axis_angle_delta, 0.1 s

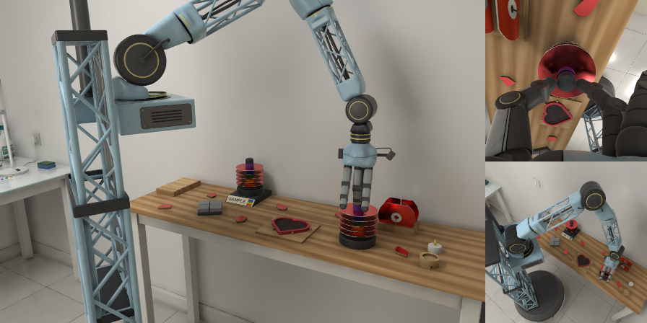R 657 -235 957, 0 0 -100, -73 -68 0, 32, tips 0 -29 176, 30 121 160, 0 27 178, -30 125 157. Camera -195 -1181 1403, 42 87 -25, 90 -44 -3

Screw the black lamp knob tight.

position: 0.0 -0.1 0.1; rotation: 0.00 0.00 1.00 5.0; gripper: 1.6; thumb: 0.0 0.5 0.0; index: 0.0 0.4 -0.4; middle: 0.0 -0.1 0.0; ring: 0.0 0.0 0.0
